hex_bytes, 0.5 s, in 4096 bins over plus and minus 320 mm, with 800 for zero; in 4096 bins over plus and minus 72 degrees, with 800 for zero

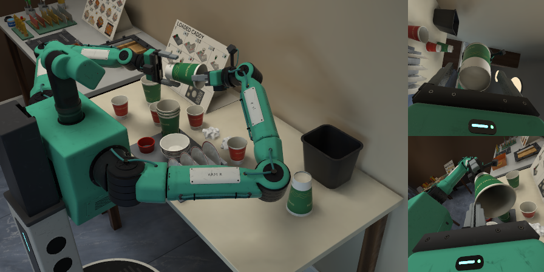R -65 836 1489, -83 27 49, 55 34 76, 2. L -141 853 1576, 87 1 -50, 1 -100 1, 100. Camera 1191, -3 59 81, 100 5 0

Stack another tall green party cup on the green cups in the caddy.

7E88087B87FA7F67F7FFF80880576680080080016D
